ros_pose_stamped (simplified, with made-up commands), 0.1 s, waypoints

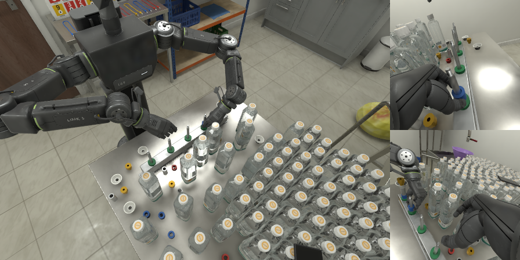R 463 -49 247, -19 36 -91, 88 47 0, 28, tips 13 11 105, 13 67 105, 5 37 62, -8 34 56, -18 33 50. L 451 160 86, -39 -14 -91, -34 94 -1, 10, tips 15 -23 104, 13 -55 105, 6 -38 52, -8 -35 47, -18 -35 43. Base. Camera 831 -242 823, -43 38 -82, 64 77 3
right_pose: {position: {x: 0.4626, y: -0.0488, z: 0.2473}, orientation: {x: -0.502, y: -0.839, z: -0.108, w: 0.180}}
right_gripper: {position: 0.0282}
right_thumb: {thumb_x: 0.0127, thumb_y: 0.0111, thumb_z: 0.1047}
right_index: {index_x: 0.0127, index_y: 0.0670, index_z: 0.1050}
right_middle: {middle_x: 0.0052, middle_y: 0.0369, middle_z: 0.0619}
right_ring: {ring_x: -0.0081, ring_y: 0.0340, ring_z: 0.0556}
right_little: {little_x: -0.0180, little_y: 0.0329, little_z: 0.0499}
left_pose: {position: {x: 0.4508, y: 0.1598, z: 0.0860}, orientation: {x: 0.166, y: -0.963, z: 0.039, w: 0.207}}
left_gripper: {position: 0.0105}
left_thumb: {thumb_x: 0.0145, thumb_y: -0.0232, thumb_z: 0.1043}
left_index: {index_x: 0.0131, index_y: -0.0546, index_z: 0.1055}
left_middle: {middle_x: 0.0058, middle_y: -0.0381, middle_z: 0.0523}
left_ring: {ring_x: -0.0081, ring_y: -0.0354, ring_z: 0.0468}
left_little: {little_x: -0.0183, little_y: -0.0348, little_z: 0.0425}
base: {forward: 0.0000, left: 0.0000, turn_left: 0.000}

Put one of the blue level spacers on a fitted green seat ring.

right_pose: {position: {x: 0.4626, y: -0.0483, z: 0.2475}, orientation: {x: -0.502, y: -0.839, z: -0.109, w: 0.180}}
right_gripper: {position: 0.0284}
right_thumb: {thumb_x: 0.0126, thumb_y: 0.0113, thumb_z: 0.1047}
right_middle: {middle_x: 0.0052, middle_y: 0.0367, middle_z: 0.0613}
right_ring: {ring_x: -0.0082, ring_y: 0.0338, ring_z: 0.0549}
right_little: {little_x: -0.0176, little_y: 0.0334, little_z: 0.0489}
left_pose: {position: {x: 0.4506, y: 0.1602, z: 0.0745}, orientation: {x: 0.171, y: -0.963, z: 0.040, w: 0.205}}
left_gripper: {position: 0.0000}
left_thumb: {thumb_x: 0.0161, thumb_y: -0.0381, thumb_z: 0.1002}
left_index: {index_x: 0.0151, index_y: -0.0402, index_z: 0.1007}
left_middle: {middle_x: 0.0058, middle_y: -0.0381, middle_z: 0.0522}
left_ring: {ring_x: -0.0083, ring_y: -0.0347, ring_z: 0.0473}
left_little: {little_x: -0.0181, little_y: -0.0349, little_z: 0.0425}
base: {forward: 0.0000, left: 0.0005, turn_left: 0.000}
